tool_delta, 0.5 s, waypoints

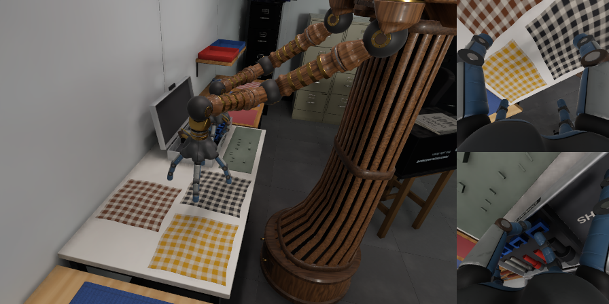R -19 744 1380, 3 98 19, -98 -1 21, 17, tips 0 -19 179, 146 0 158, 0 18 179, -146 0 158. L -72 640 829, 0 100 0, 2 0 100, 195, tips 0 110 179, 110 0 179, 0 -110 179, -110 0 179. Base. Camera 1640, 3 53 85, 100 -6 0

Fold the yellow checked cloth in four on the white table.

R498500493500500500499t500501499i500500500m500500500r500500500 L500500500500500500500 B500500500
